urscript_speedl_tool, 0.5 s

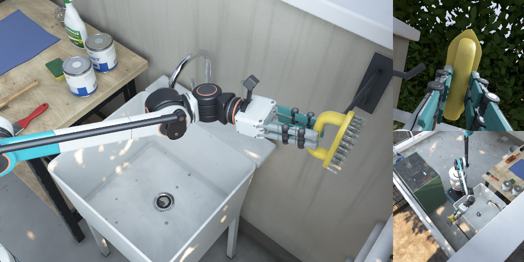R 237 643 496, 84 -20 -51, -52 0 -86, 25. Camera 1993, 0 79 61, 100 0 0

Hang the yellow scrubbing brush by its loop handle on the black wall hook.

speedl(in_tool([-0.041, -0.105, 0.008, 0.00, 0.00, 0.00]), a=5)
rq_move(254)
